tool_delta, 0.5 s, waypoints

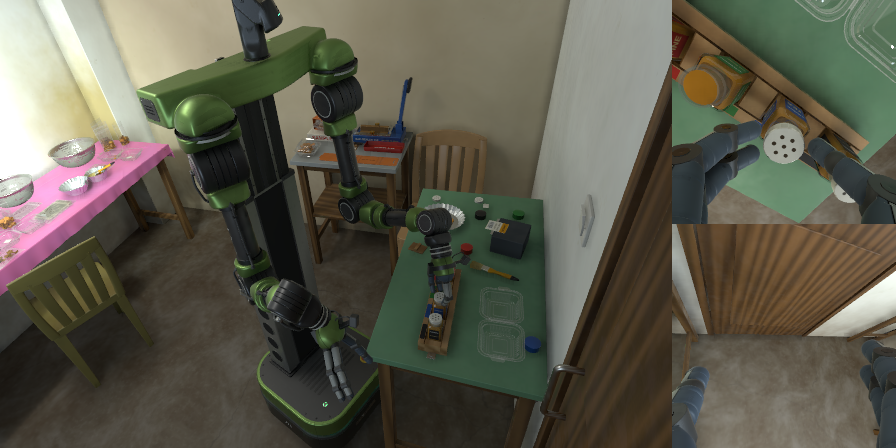R -50 850 550, 44 72 -54, -36 -41 -84, 126, tips 0 -75 146, 12 74 147, -12 74 147. L 204 973 879, -1 100 -2, 20 -1 -98, 40, tips 0 29 146, 12 -28 147, -12 -28 147. Base. Camera 1091, -7 61 79, 99 11 0

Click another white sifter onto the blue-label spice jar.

R500500500i500500500m500500500 L498529498502502500499t500500500i500500500m500501500 B500500500
